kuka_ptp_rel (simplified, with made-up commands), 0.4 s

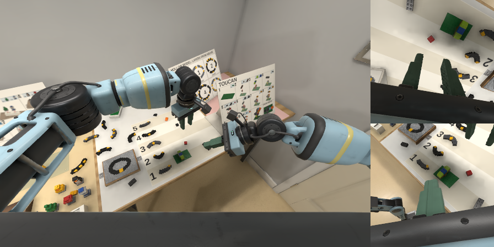R joints 87 55 -86 119 -81 37 -33, 416 -81 170, 9 78 -61, 99 -12 0, 0. L joints 104 6 -92 71 87 -87 -75, 530 -2 161, 0 0 -100, -64 77 0, 31. Torso joints 470. Base. Head 0 48. Camera 150 3 588, 67 0 -74, 0 -100 0

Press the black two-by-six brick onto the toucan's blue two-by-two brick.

R: PTP_REL {A1 0.22, A2 -0.37, A3 -0.15, A4 0.04, A5 -0.57, A6 0.02, A7 0.76}
L: PTP_REL {A1 -0.02, A2 0.47, A3 0.05, A4 0.46, A5 0.01, A6 0.10, A7 -0.01}
SET_base({forward -4.9, left -53.8, turn_left 0.20})
